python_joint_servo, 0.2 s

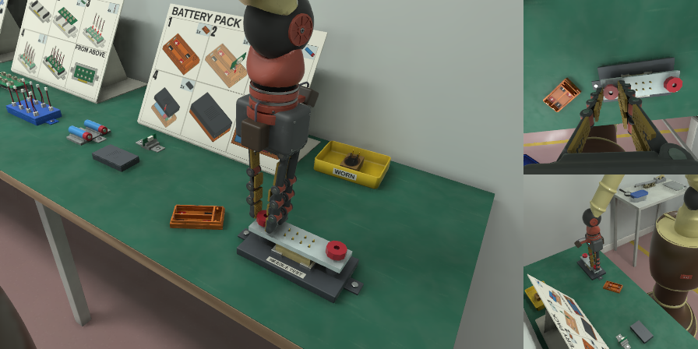R joints 68 16 38 94 0 32 166, 228 -483 71, 0 0 -100, -81 -59 0, 28. Torso joints 260. Base. Camera -232 -329 452, 80 -25 -55, -27 -96 4
arm.servo_j([1.183, 0.286, 0.666, 1.641, 0.002, 0.551, 2.899])
arm.gripper.move(0.028)
torso.move(0.260)
base.move(0.000, 0.000, 0.000)

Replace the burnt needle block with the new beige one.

arm.servo_j([1.183, 0.289, 0.666, 1.638, 0.001, 0.552, 2.925])
arm.gripper.move(0.043)
